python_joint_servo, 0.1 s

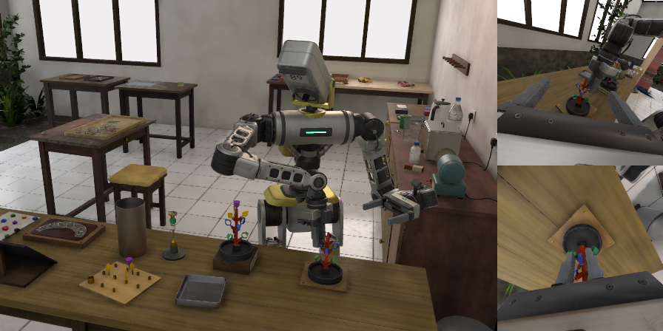R joints 86 27 -105 115 -109 72 55, 372 -44 920, 14 9 -99, -61 79 -2, 21. L joints -4 18 13 116 -80 80 -65, 380 145 1017, 29 -95 -9, -96 -30 0, 110. Torso joints 465. Base. Camera 1675 -481 1649, -93 14 -33, 14 99 2
right.servo_j([1.509, 0.474, -1.832, 2.014, -1.894, 1.252, 0.953])
right.gripper.move(0.021)
left.servo_j([-0.076, 0.320, 0.224, 2.016, -1.393, 1.389, -1.126])
left.gripper.move(0.110)
torso.move(0.465)
base.move(0.000, 0.000, 0.000)

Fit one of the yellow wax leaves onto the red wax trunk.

right.servo_j([1.561, 0.484, -1.825, 2.041, -1.843, 1.262, 0.955])
left.servo_j([-0.073, 0.321, 0.225, 2.021, -1.393, 1.389, -1.118])
torso.move(0.463)
